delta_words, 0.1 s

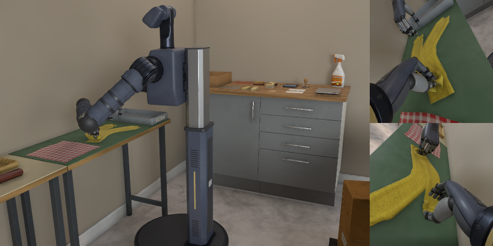R -448 524 2199, 1 100 0, -67 0 -74, 47, tips 14 16 124, 22 78 125, 3 78 126, -13 77 122, -28 80 109. L -507 561 1931, 0 100 -1, -10 -1 -99, 0, tips 13 -38 124, 19 -51 126, 4 -51 125, -12 -47 122, -27 -49 109. Base. Camera 585, 0 25 97, 100 2 0

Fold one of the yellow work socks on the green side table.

R left 23 down 6 away 8 ccw 5 close 1t501501501i500500500m500500500r500500500l500500500 L right 0t505478492i501512495m500506497r500500500l500499500 B500500500
